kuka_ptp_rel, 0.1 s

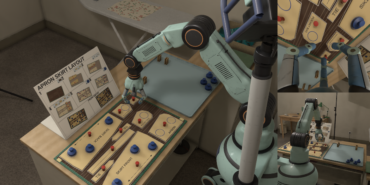R joints -7 34 92 -2 46 3, 522 66 111, 0 0 -100, 100 8 0, 50, tips 0 -33 147, 29 16 146, -28 17 147. Torso joints 260. Base. Camera -141 919 1126, 45 -60 -67, -80 -60 0

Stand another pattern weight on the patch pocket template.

PTP_REL {A1 2.50, A2 -1.78, A3 3.18, A4 0.51, A5 -1.44, A6 1.42}
GRIP(50.8)
